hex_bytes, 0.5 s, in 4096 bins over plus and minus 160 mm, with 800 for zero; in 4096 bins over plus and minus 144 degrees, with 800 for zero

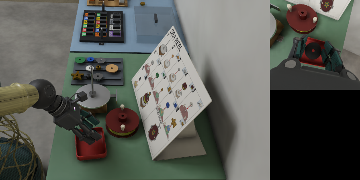R -99 810 692, 60 79 11, 19 0 -98, 55. Camera 881, 4 67 74, 100 -6 0

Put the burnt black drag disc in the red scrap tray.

7C08368488008008009B0
